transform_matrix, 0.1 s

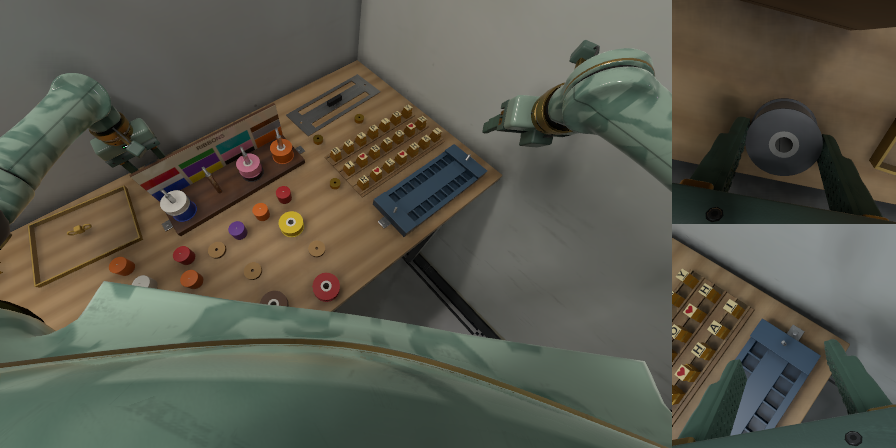R 563 -273 176, 57 1 -82, 1 -100 0, 65. L 469 524 23, 1 -1 -100, -72 69 -1, 55. Base. Camera 121 9 569, 43 6 -90, 14 -99 0
right matrix: 0.823 0.010 0.568 0.563 0.007 -1.000 0.007 -0.273 0.568 -0.002 -0.823 0.176; gripper: 0.065
left matrix: -0.695 -0.719 0.007 0.469 -0.719 0.695 -0.011 0.524 0.003 -0.013 -1.000 0.023; gripper: 0.055
base: 0.000 0.000 0.000

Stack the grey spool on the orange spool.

left matrix: -0.695 -0.719 0.008 0.469 -0.719 0.694 -0.011 0.524 0.002 -0.013 -1.000 0.024; gripper: 0.050
